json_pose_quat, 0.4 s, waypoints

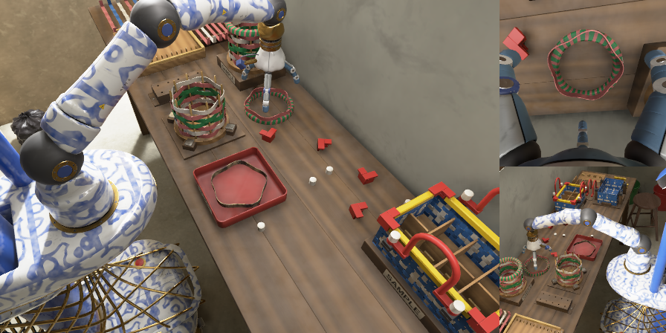R 651 137 80, 0 0 -100, 59 81 0, 142, tips 0 -96 138, 83 48 138, -83 48 138. Base. Camera 195 -593 757, 29 56 -77, 88 -48 -1
{"arm": {"position": [0.651, 0.137, 0.080], "rotation": [0.001, -0.312, -0.950, 0.002], "gripper": 0.142, "thumb": [0.000, -0.096, 0.138], "index": [0.083, 0.048, 0.138], "middle": [-0.083, 0.048, 0.138]}, "base": [0.000, 0.000, 0.000]}

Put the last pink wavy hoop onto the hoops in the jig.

{"arm": {"position": [0.650, 0.137, 0.032], "rotation": [0.002, -0.309, -0.951, 0.003], "index": [0.083, 0.048, 0.137]}}
